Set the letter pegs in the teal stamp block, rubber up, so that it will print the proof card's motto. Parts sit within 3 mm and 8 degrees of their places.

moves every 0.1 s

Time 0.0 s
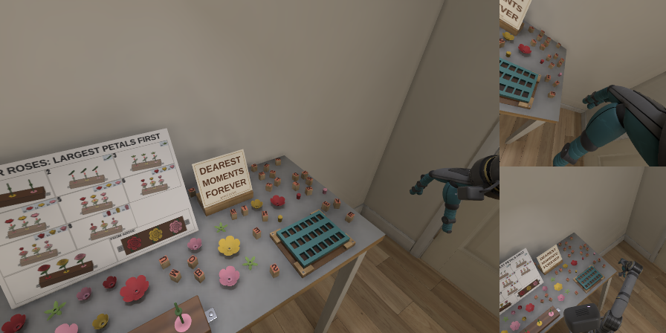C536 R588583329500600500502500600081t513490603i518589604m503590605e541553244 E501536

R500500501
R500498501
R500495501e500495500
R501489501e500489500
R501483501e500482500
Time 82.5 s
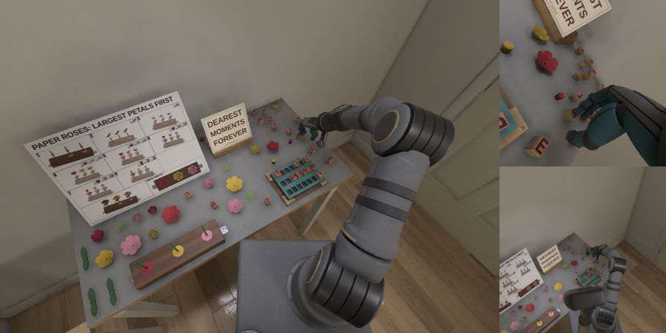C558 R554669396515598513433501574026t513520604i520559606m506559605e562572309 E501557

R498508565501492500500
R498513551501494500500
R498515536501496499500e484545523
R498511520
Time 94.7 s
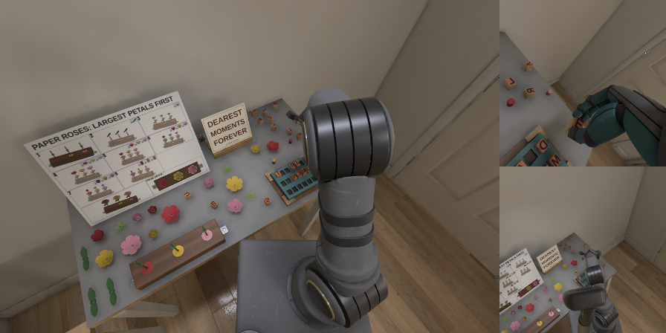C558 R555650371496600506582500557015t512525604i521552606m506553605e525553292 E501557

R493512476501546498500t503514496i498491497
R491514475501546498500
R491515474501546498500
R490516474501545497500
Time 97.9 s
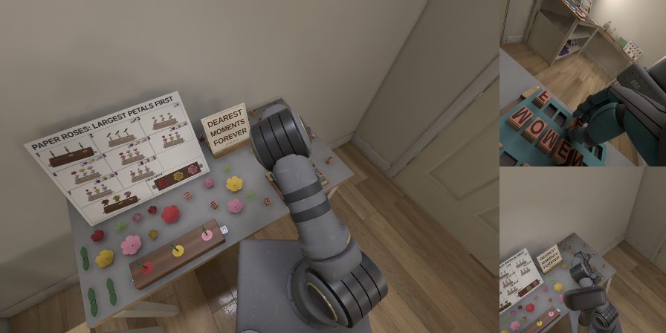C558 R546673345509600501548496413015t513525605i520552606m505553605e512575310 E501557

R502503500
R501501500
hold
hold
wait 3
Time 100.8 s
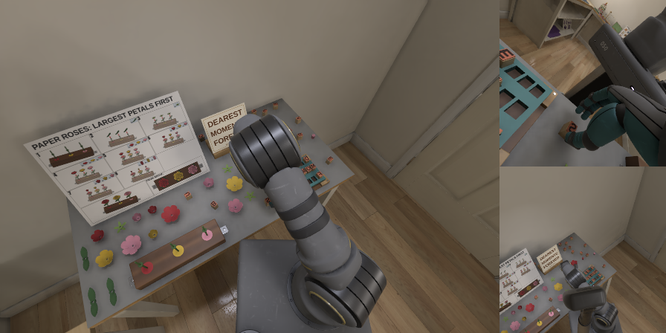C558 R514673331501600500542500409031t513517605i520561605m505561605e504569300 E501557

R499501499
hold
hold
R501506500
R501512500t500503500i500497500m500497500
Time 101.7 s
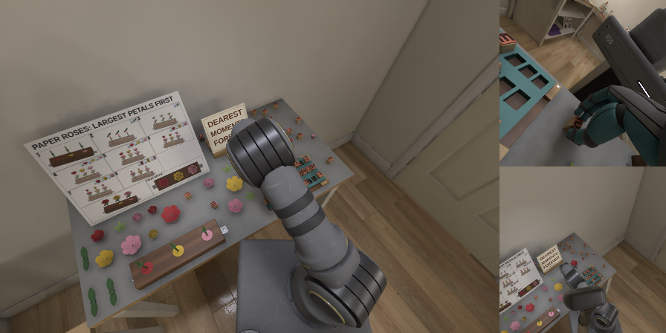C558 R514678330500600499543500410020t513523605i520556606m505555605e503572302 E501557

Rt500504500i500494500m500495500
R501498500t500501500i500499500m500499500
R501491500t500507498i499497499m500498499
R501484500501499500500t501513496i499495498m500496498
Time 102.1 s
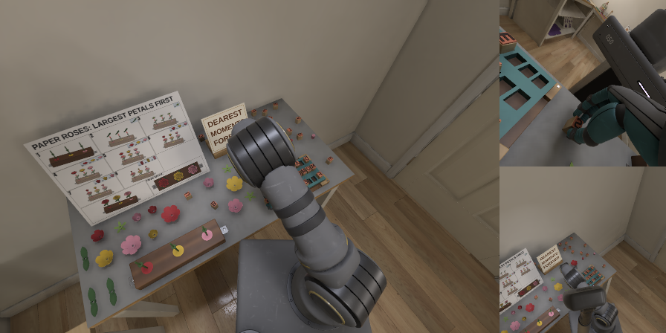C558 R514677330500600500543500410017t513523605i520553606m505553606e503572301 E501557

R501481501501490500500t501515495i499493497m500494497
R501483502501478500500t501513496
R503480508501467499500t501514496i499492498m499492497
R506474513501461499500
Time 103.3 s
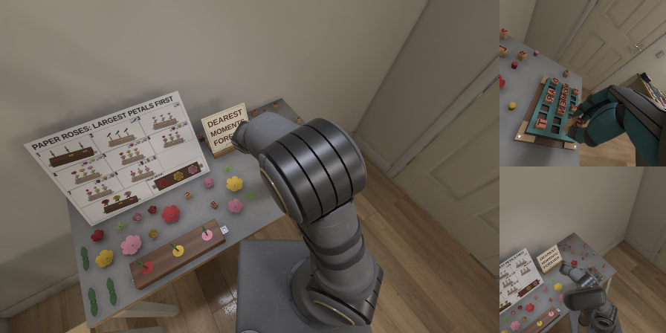C558 R523650346498600508599501516015t513525604i520552606m505553605e516551280 E501557

R513481515502456501500
R512483513501456501500
R510486511500456500500
R508489510500456500500
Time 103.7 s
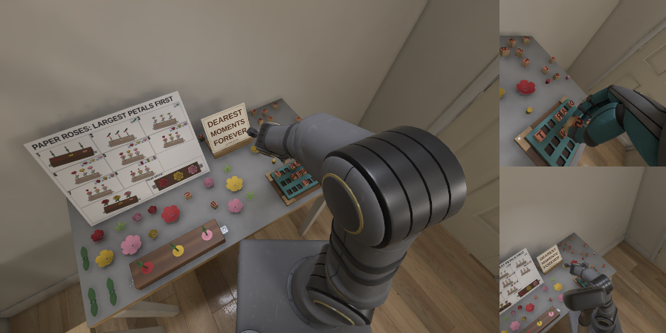C558 R527644351493600506576501565015t513525604i520552606m505553605e530545273 E501557

R506495508500456500500
R505500507501456500500
R504508507502459500500
R502514505503461500500
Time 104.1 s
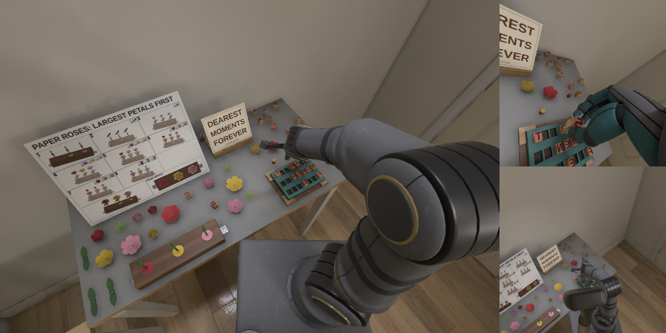C558 R529643354491600503531500595015t513525604i520552606m505553605e537544269 E501557

R502523505504462501500e475506523
R502530505506461502500
R502535507508461504500
R501538507508464505500
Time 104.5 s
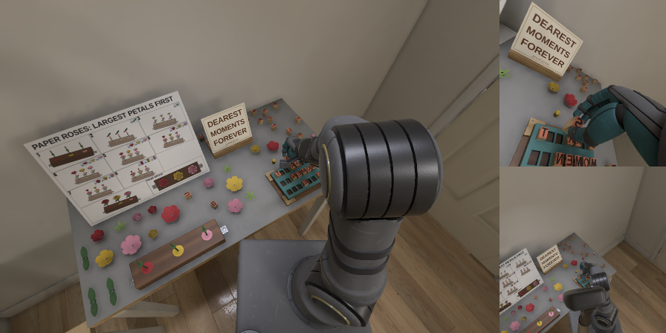C558 R529653355488599504483494598015t513525604i520552606m505552605e525548281 E501557

R501537505506470506500
R501532503504477506500
R501522502503485505500
hold
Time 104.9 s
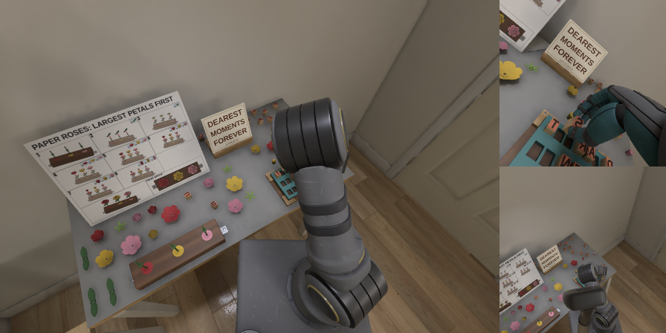C558 R529665356481598505454486588015t513525604i520552606m505552605e518561300 E501557

hold
R500500500
hold
hold
R501504500
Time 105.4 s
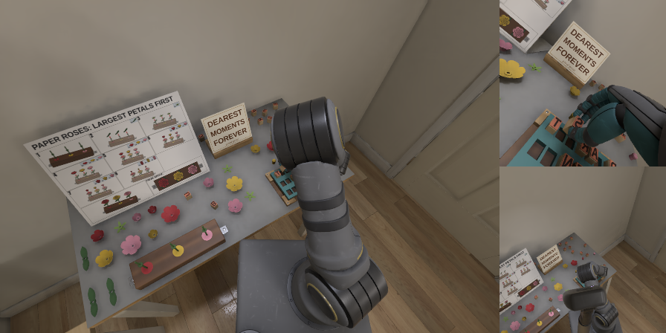C558 R529666357480598506452485587015t513525604i520552606m505552605e519562302 E501557

R500509500501500501500
R500513500
R500514500501500501500
R500511500
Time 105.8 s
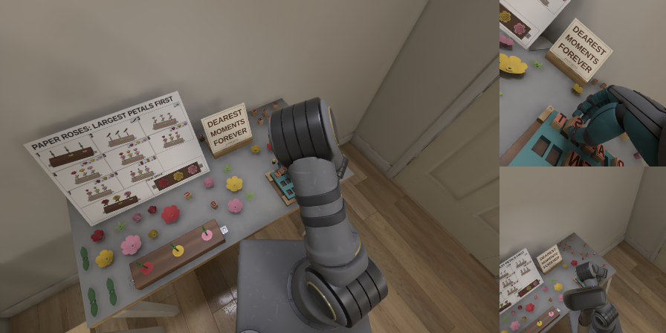C558 R528670357479597507452483586015t513525604i520552606m505552605e518565305 E501557

R500507500
R501503500m500494498
R503501500
R503500500500499498500
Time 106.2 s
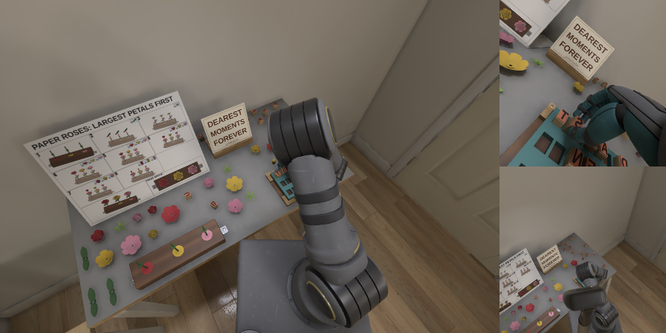C558 R529671356479597507452483586015t513525604i520553606m505553605e518566306 E501557

R501500500498499494500
R498501501497500490500
R497502501496500487500e484495486
R496504501497500487500
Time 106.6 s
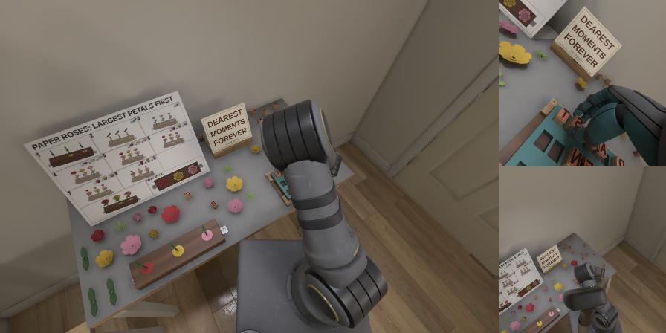C558 R528672357490599503450492586015t513525604i520553606m505553606e515565303 E501557

R496506501497500489500
R497506500
R499503500499500497500
hold
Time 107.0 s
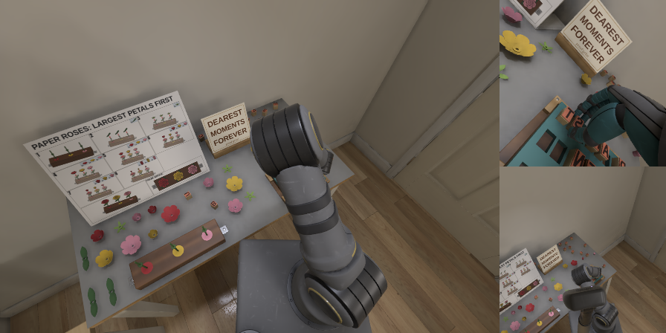C558 R528674357498600501450498587015t513525604i520553606m505553606e512565301 E501557

hold
Rt501513496
Rt501506499i499496499m500497499
R501499500t500499500i500501500m500501500
hold
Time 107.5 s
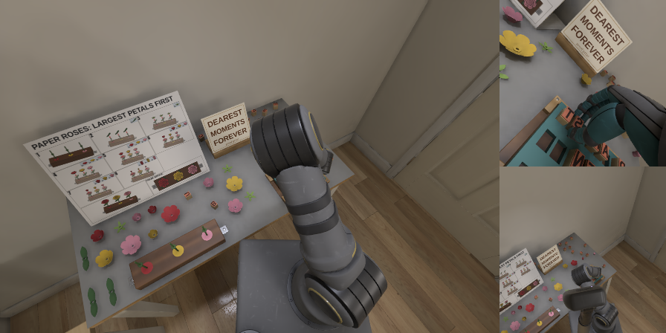C558 R528674357498600501450498587018t513524605i520554606m505554606e512565301 E501557

Rt500499500i500502500m500502500
R501499501t500498500i500502500m500502500
R501497501t500497500i500503500m500503500
R501490501t500496500i500505500m500504500
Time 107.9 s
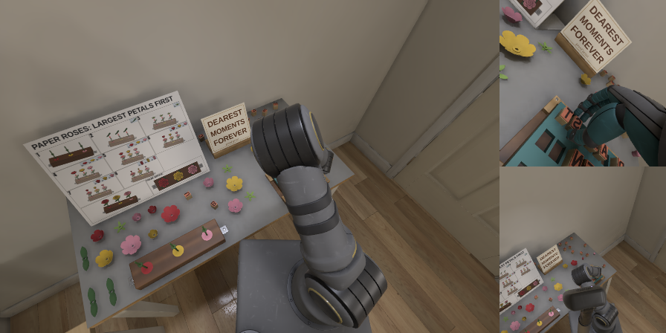C558 R528673357498600501450498587023t513521605i520557606m505557606e512565301 E501557

R501484501500502500500t500499500i500502500m500501500
R502483504500511500500t500497500i500504500m500504500
R505487509500521500500
R510493519500532500500
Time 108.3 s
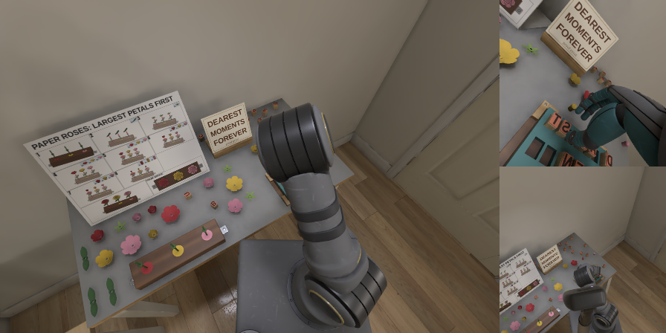C558 R529668359499600502464498593030t513518605i520561606m505561606e513560296 E501557

R515497527499538499500e491502498
R518500534499541499500
R519502537500542499500
R519503538500542500500
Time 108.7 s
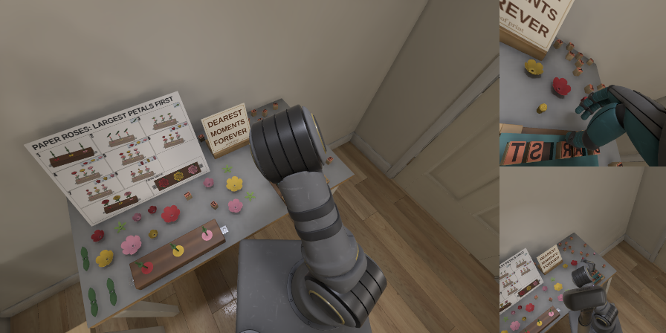C558 R535668371500600501514499599031t513518605i520561606m505561606e511562297 E501557

R520503539500543500500
R520502540500542500500
R520502540501542499500
R519503540501542500500
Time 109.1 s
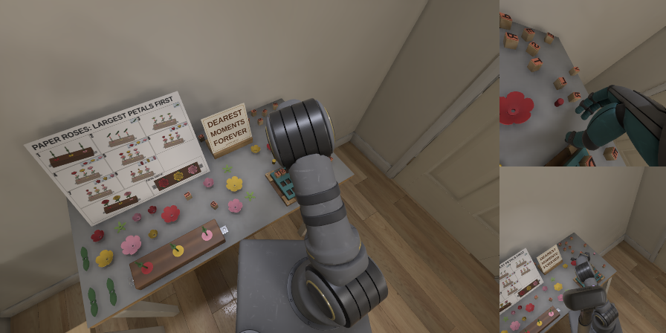C558 R542669385500600501562499579031t513518605i520561606m505561606e517566306 E501557

R518504540500542500500
R517507538500540500500
R515509534500536500500
R511509527500529500500
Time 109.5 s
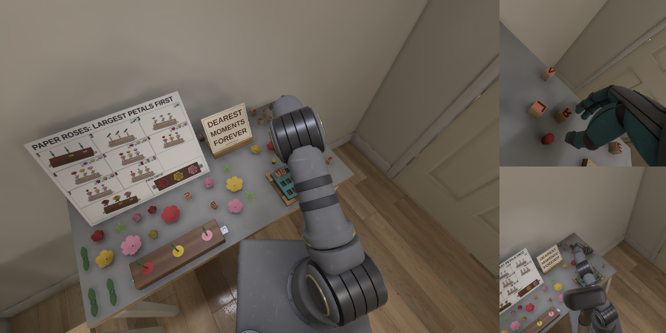C558 R548672398500600500591500541031t513518605i520561606m505561606e520581317 E501557

R508507520500521500500
R505504511500512500500
R502502505
R501500501
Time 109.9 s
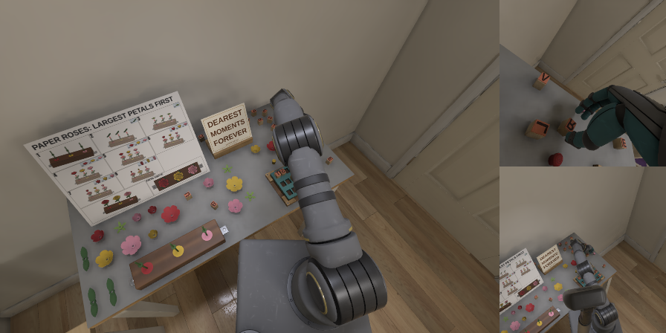C558 R549673401500600500596500527031t513518605i520561606m505561606e523591322 E501557

hold
hold
R501506500
R502512500t500505500i500495500m500496500
R502514500t500507500i500493500m500494500
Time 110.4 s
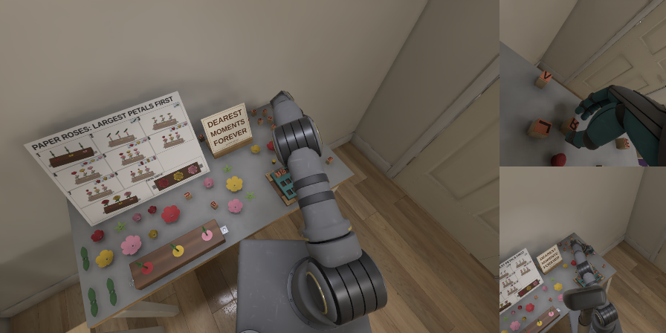C558 R549676402500600500596500527027t513520605i520559606m505559606e523592322 E501557

R501511500i500493500m500494500
R500506500t500505499i500492499m500494499
Rt500505499i500492499m500494499
Rt500501499i500498499m500499499
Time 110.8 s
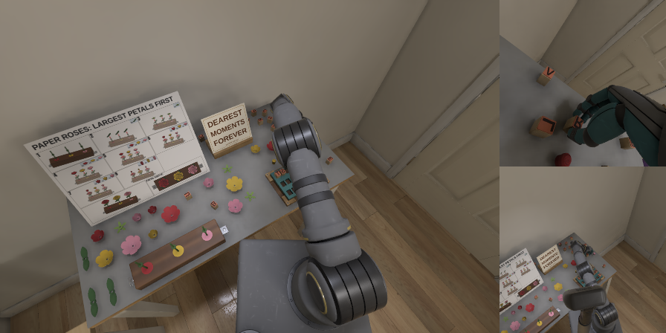C558 R549678402500600500596500527017t512524605i521552606m505553606e523594323 E501557

R501499500t501506499i499497499m500498499
R501491500t501512497i498495498m500496498
R501482498500502500500t502515496i498493498m500494498
R500475490500509498500
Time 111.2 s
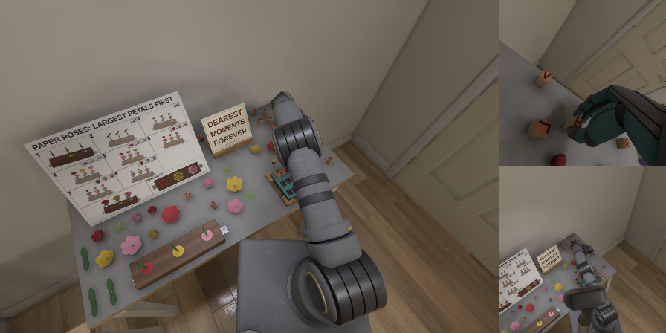C558 R549674401500600500597500526016t513525604i520553606m505554605e522592322 E501557

R501473480499517496500i499492498m500494498
R501475468498525495500
R501478458496531495500
R502481452494535496500
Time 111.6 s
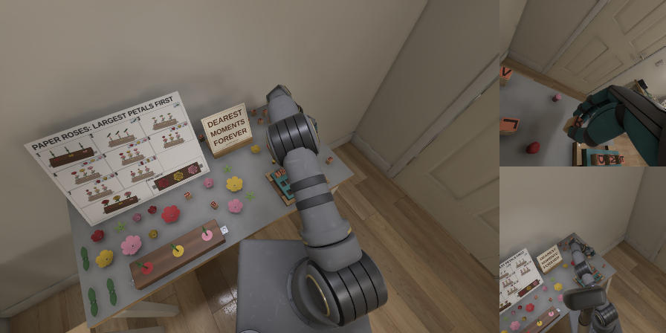C558 R550666390505600497600495495015t513525604i520552606m506553605e519587319 E501557

R502484449494536497500
R503488448494536498500e504488496
R503492448494537498500
R504497447494537499500
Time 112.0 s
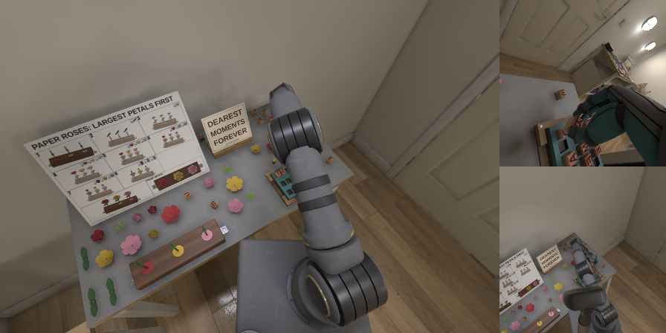C558 R550662371504599488588491453015t513525604i520552606m506553605e519582317 E501557

R504501448494537499500
R504505451494535499500
R504507456494532500500
R503508465495527501500
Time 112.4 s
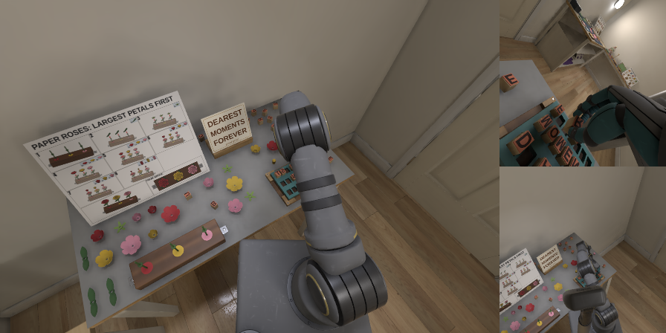C558 R551664354498598482561487422015t513525604i520552606m506553605e522579316 E501557

R502508474497520501500
R501505485498512501500
R501502493
hold
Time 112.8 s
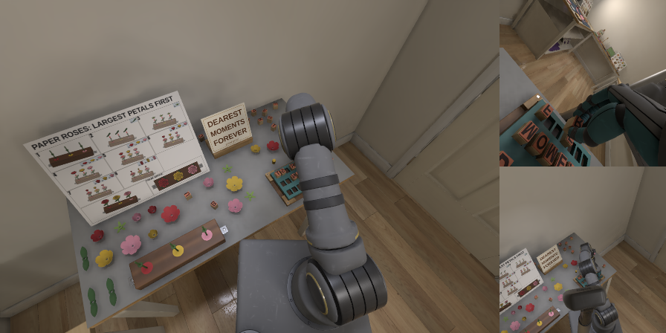C558 R551665349494598480550485414015t513525604i520552606m506553605e524578317 E501557

hold
hold
R500506500499503498500
R500512499499505496500
R500515499
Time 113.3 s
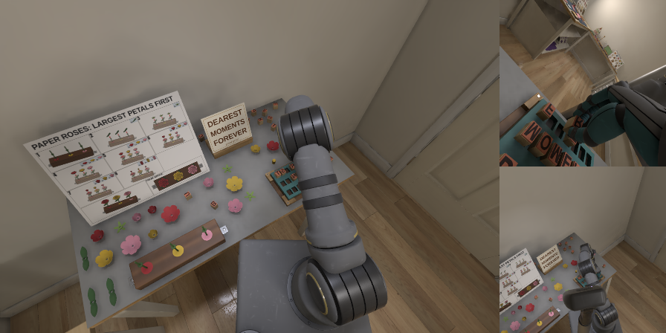C558 R551668348496598479546483413015t513525604i520552606m506553605e524580318 E501557

R500513499
R500509500501501500500
R500506500
R501502502
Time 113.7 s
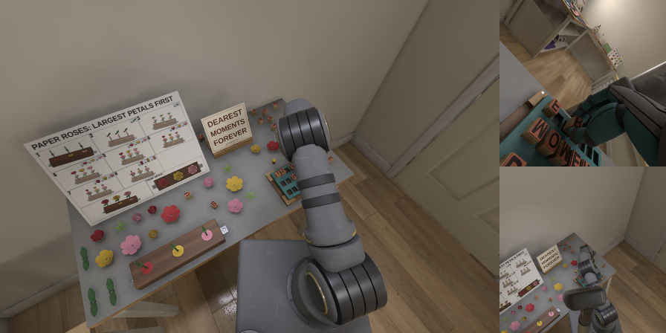C558 R551671348497598480545483412015t513525604i520552606m506553605e523583319 E501557

R501501503
R501500502504500499500
R501501499508500498500
R500501496512500497500
